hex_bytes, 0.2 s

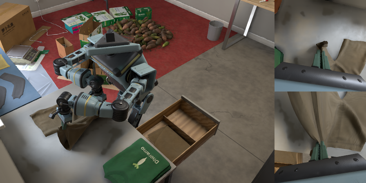R -244 1231 1180, -3 100 -6, -87 0 49, 3. L -417 1160 940, -17 98 -13, -60 0 80, 4. Base. Camera 1558, 1 68 74, 100 -2 0

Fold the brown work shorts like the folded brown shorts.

7C58C57877E9802879FCB85793675B7FA82880AFFF800800800
